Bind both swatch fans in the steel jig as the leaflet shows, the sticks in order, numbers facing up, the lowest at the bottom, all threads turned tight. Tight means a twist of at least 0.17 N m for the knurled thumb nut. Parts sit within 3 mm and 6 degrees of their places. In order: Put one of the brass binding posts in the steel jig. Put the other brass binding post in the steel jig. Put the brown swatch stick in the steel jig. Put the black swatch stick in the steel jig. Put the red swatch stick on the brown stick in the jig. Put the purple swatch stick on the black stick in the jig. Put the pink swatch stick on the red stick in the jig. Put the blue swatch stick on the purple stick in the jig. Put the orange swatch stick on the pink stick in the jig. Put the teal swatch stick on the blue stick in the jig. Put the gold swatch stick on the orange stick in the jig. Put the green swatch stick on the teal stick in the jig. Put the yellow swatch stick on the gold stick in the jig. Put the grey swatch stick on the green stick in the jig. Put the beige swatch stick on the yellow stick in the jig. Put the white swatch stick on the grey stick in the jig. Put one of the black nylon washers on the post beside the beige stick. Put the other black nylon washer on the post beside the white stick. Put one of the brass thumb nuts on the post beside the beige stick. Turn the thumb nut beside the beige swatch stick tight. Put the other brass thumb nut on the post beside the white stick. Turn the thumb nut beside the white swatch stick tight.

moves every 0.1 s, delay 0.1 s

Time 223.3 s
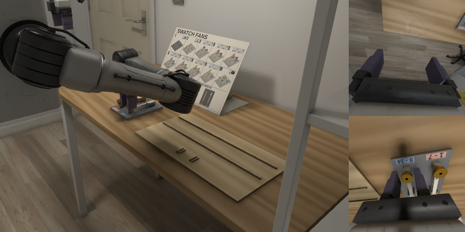C527 R457627522500600500420500560032e505582456 L383564582500600500563500423094e303519565

R500500500500439500500
R500500500500439500500
R500500500500439500500
R500500500500440500500
R500500500500440500500
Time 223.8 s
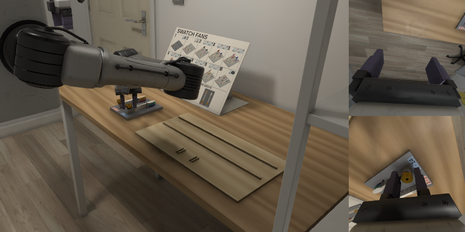C527 R456627521500600500411500454032e507574458 L383564582500600500563500423094e303519565

R500500500500440500500
R500500500500440500500
R500500500500439500500
R500500500500439500500
R500499500500440500500
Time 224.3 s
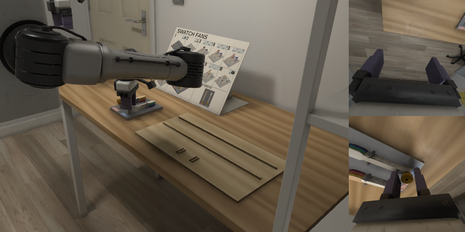C527 R457627521500600500501500400032e508567459 L383564582500600500563500423094e303519565

R500500500500440500500
R500500500500439500500
R500500500499439500500
R500499501500440500500
R500500500500440500500
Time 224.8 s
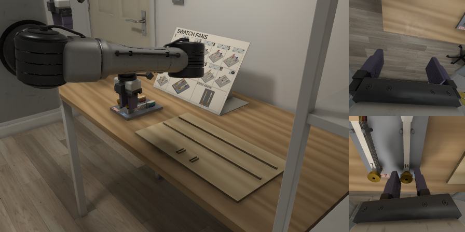C527 R457627521500600500590500456032e508562461 L383564582500600500563500423094e303519565

R500500500500439500500
R500500500500440500468
R500500500500455500500
R500500500500478500500
hold
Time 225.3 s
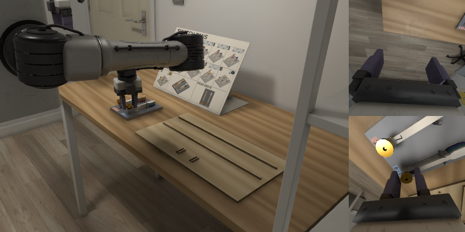C527 R457627522500600500588500548032e508558462 L383564582500600500563500423094e303519565

R500500500
hold
hold
R500500500500516500500
R500500500500539500500
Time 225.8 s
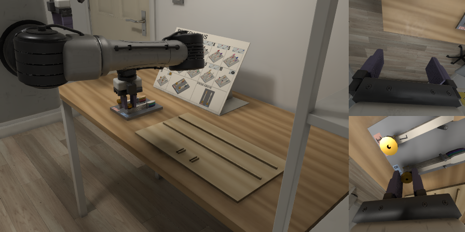C527 R456627522500600500588500547023e508559462 L383564582500600500563500423094e303519565

R500500500500555500500
R500500500500560500500
R500500500500561500500
R500500500500561500500
R500500500500560500500
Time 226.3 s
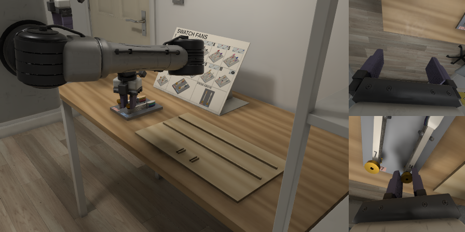C527 R456627521500600500587500450024e508563461 L383564582500600500563500423094e303519565

R500500501500560500500
R500500501500560500500
R500500501501561500500
R500500500501561500500
R500500501500561500500
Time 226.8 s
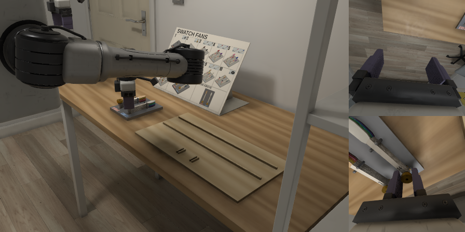C527 R456627521500600500495500400023e508569459 L383564582500600500563500423094e303519565

R500500501500561500500
R500500501500561500500
R500500501501561499500
R500500501500560499500
R501500501500560500500
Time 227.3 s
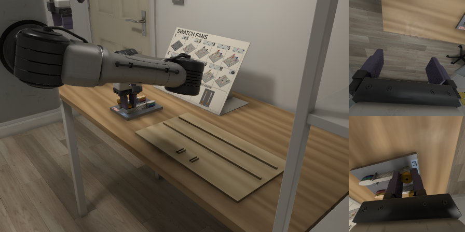C527 R456627521500600500408500461023e506576457 L383564582500600500563500423094e303519565

R501500501501561500500
R501500500501561499500
R501500500500561499500
R501500500500560500500
R500500500500561500500
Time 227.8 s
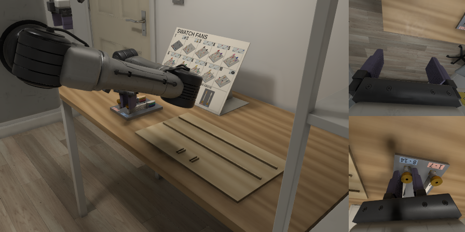C527 R456627522500600500424500564023e504584455 L383564582500600500563500423094e303519565

R500501500500561500500
R500501500500560500500
R500500500500560500500
R500500500500560500500
R500500500500545500500
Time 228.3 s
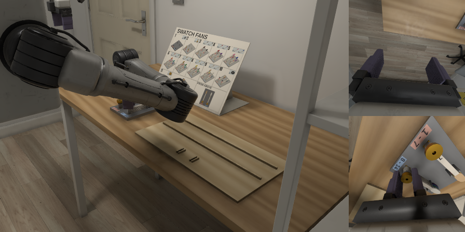C527 R457627521501600500524500597023e499594453 L383564582500600500563500423094e303519565

R500500500500521500500
hold
hold
R500500500500500501510
R500500500500500500508
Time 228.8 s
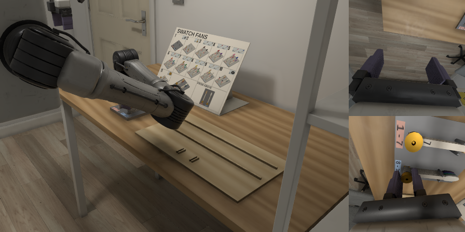C527 R457627521500600500551500586023e498596453 L383564582500600500563500423094e303519565

R500500500500500500500
hold
hold
hold
R499500500500495500500
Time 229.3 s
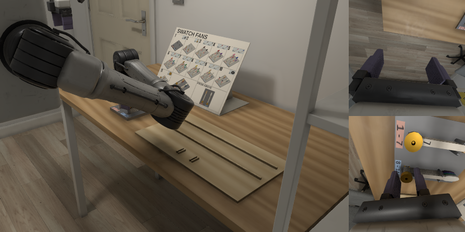C527 R457627521500600500551500586031e498596453 L383564582500600500563500423094e303519565

R499500500500473500500
R500500500500451500500
R501500500500442500500
R501500500500440500500
R500500500500439500500
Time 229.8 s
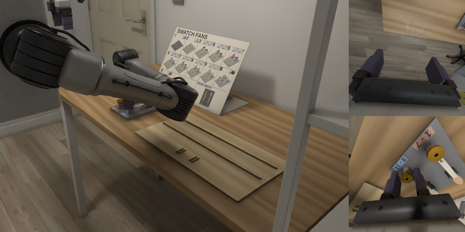C527 R456627521500600500473500596031e502588454 L383564582500600500563500423094e303519565

R500499500500440500500
R500499500500440500500
R500500500500440500500
R500500500500439500500
R500500500500439500500
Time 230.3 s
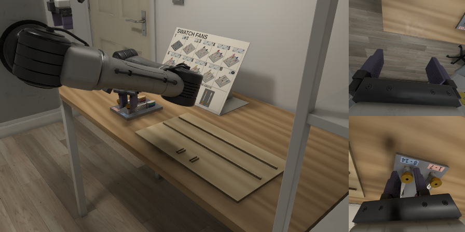C527 R456627521500600500402500519031e506579456 L383564582500600500563500423094e303519565

R500500500500439500500
R500500500500440500500
R500499500500440501500
R500499500500440500500
R501500500500439500500
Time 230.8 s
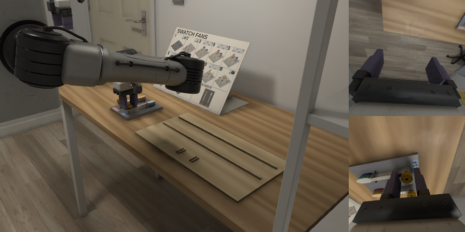C527 R456627521500600501439500421031e508571458 L383564582500600500563500423094e303519565

R500500500500439500500
R500500501500440500500
R500500500500440500500
R500500500500439500500
R500500500500439500500
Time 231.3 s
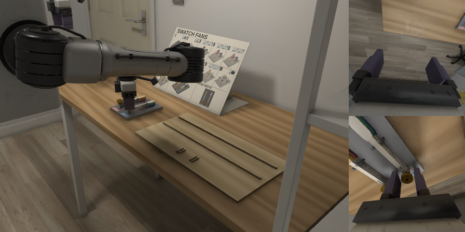C527 R457627521500600500544500410031e508565460 L383564582500600500563500423094e303519565

R500500500500440500500
R500499500500440500500
R499500500500440500500
R500500500500440499500
R500500500500440499500
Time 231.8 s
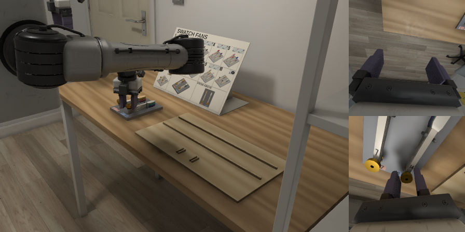C527 R456627521500600500600500499031e508560461 L383564582500600500563500423094e303519565

R500500500500445500469
R500500500500466500500
R500500500500488500500
R500500500
hold
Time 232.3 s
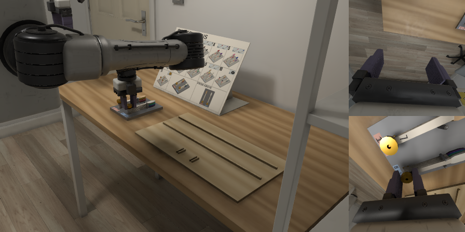C527 R456627521500600500587500549024e508558462 L383564582500600500563500423094e303519565

hold
R500500500500506500500
R500500500500527500500
R500500500500548500500
R500500500500558500500
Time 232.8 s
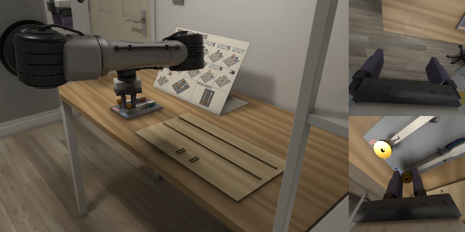C527 R456627521500600500599500515024e508559462 L383564582500600500563500423094e303519565

R500500500500560500500
R500500500500561500500
R500500500500561500500
R500500500500561500500
R500500501501561500500
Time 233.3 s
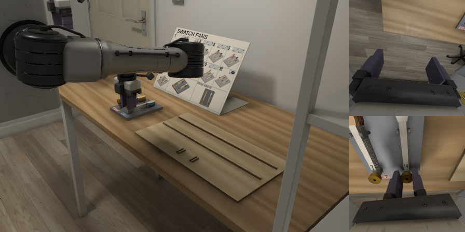C527 R456627521500600499557499418024e508564460 L383564582500600500563500423094e303519565

R500500501501561500500
R500500501500560500500
R501500501500560500500
R501500500501560500500
R501500500501561500500
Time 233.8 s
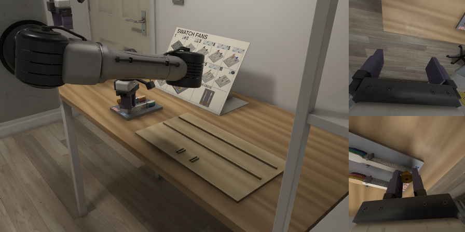C527 R456627521500600500453500412024e508570458 L383564582500600500563500423094e303519565

R501500501500561500500
R501500501500561500500
R501500500500561499500
R501500500500560499500
R501500500500560500500
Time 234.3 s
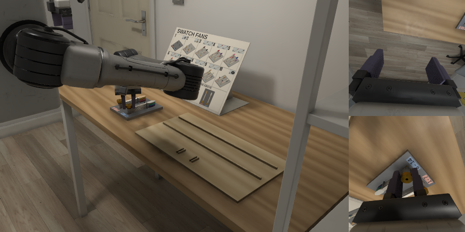C527 R456627521500600500400500503024e506578456 L383564582500600500563500423094e303519565

R501500500500561500500
R501500500500561499500
R501500500499561499500
R501500500499560500500
R501500500500561500500
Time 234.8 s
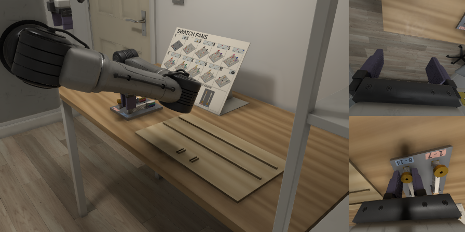C527 R456627522500600500458500591024e503587455 L383564582500600500563500423094e303519565

R500501500500561499500
R500501500500560499500
R500500500500555500500
R500500500500534500500
hold
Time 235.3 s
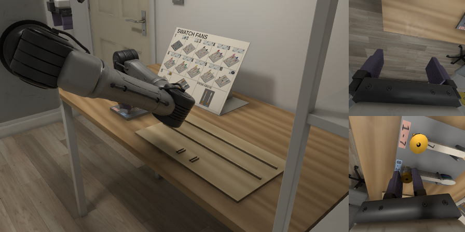C527 R456627521500600500550500587024e499595453 L383564582500600500563500423094e303519565

hold
R500500500500500500510
R500500500500500500508
hold
hold
hold
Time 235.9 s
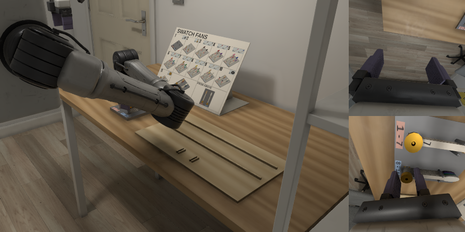C527 R456627521500600500551500586032e499595453 L383564582500600500563500423094e303519565

R500500500500484500500
R500500500500461500500
R501500500500445500500
R500499500500440500500
R500499500500439500500
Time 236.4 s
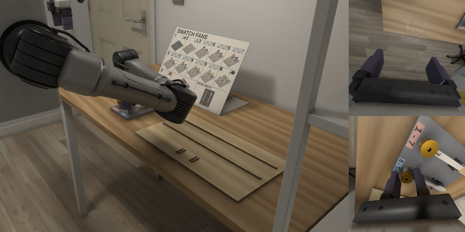C527 R457627522501600500495500600032e502589454 L383564582500600500563500423094e303519565

R500500500500440500500
R500500500500440500500
R500500500500439500500
R500500500500439500500
R500500500500440500500
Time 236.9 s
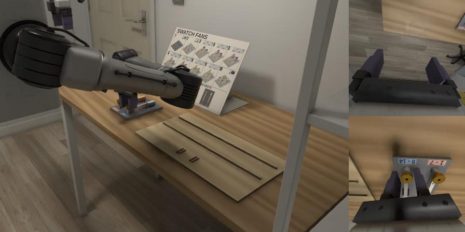C527 R456627522501600500408500540032e506579456 L383564582500600500563500423094e303519565

R501499500500440500500
R500499500499440500500
R500500500500440500500
R500500500500439501500
R500500500500439500500
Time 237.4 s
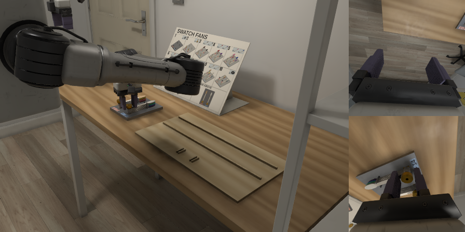C527 R456627522500600501423500436032e507572458 L383564582500600500563500423094e303519565

R500500500500440500500
R500500500500440500500
R500500500500440500500
R500500500500440500500
R500499500500439500500
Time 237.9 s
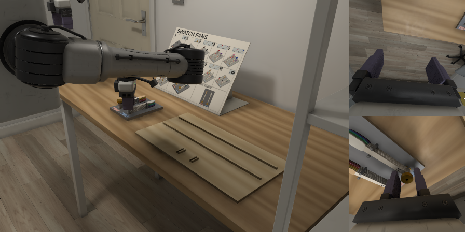C527 R456627521500600500523500403032e508565460 L383564582500600500563500423094e303519565

R500500500500439500500
R500500500500439500500
R500500500500439500500
R500500500500439500500
R500500500500440500500
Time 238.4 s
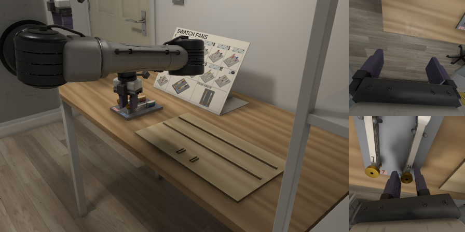C527 R456627521500600500597500478032e508560461 L383564582500600500563500423094e303519565

R500500500500440499468
R500499500500455499500
R500499500500479500500
hold
hold
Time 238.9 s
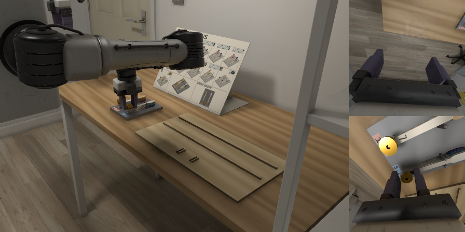C527 R456627521500600500587500549024e508558462 L383564582500600500563500423094e303519565

R500501500500500500500
hold
R500500500500515500500
R500501500500539500500
R500501500500555500500
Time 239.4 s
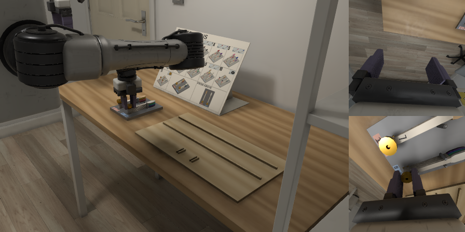C527 R456627521500600500594500535022e508559462 L383564582500600500563500423094e303519565

R500500500500560500500
R500500500500561500500
R500501500500561500500
R500501501500560500500
R500501501500561500500
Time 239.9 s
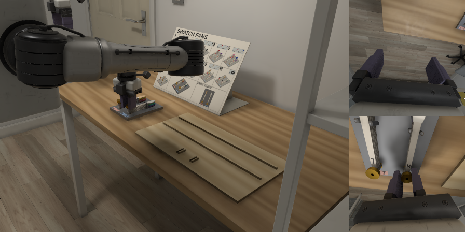C527 R456627521500600500574500432022e508564461 L383564582500600500563500423094e303519565

R500500500501561500500
R501500500501560500500
R501501500501560500500
R501501501500561500500
R501501501500561500500
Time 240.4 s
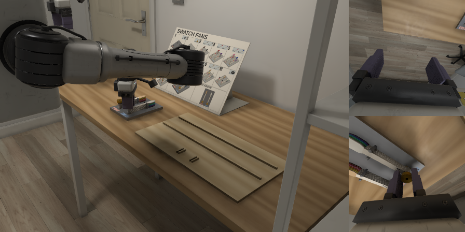C527 R456627521500600500473500404022e508570459 L383564582500600500563500423094e303519565

R501501500500560500500
R501501500500560499500
R501501500500561499500
R501501500500561500500
R501500500500561500500
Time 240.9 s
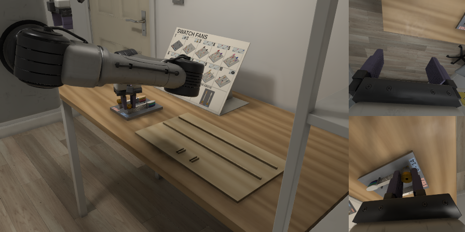C527 R456627521500600500402500482022e506577457 L383564582500600500563500423094e303519565

R501501500500561499500
R501501500500561499500
R501500500500560500500
R501501500500560500500
R500501500500560500500
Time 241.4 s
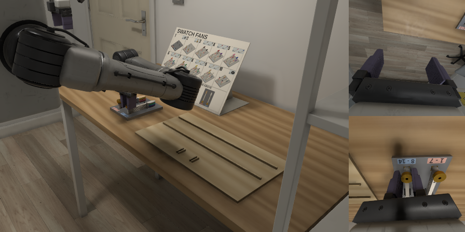C527 R456627522500600500431500573022e504584455 L383564582500600500563500423094e303519565

R500500500500561500500
R500500500500560500500
R500501500499560500500
R500501500499545500500
R500500500500522500500
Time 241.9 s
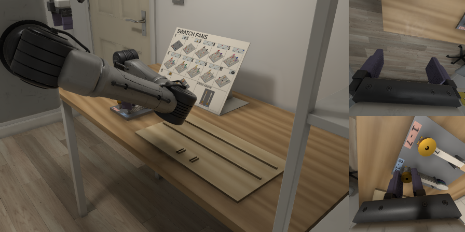C527 R456627521500600500542500591022e499595453 L383564582500600500563500423094e303519565

hold
hold
R500500500500500500510
hold
hold
hold
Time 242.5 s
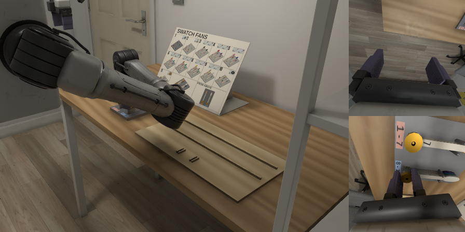C527 R456627521500600500552500586022e499595453 L383564582500600500563500423094e303519565

hold
hold
R500500500500499500500
R500500500500484500500
R500500500500461500500
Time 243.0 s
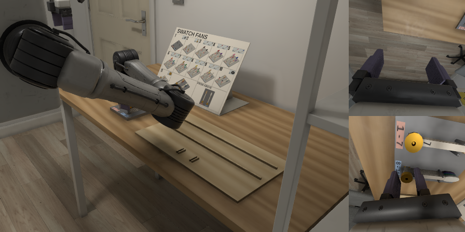C527 R456627521500600500544500590032e499595453 L383564582500600500563500423094e303519565

R501500500500445500500
R501500500500440500500
R500500500500439500500
R500500500500440500500
R500500500500440500500
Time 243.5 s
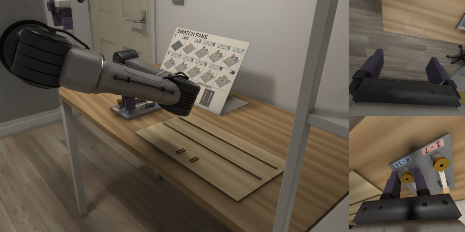C527 R456627521500600500443500582032e504585455 L383564582500600500563500423094e303519565

R500500500500440500500
R500499500500440500500
R500499500500440500500
R500500500500440500500
R500500500500439500500
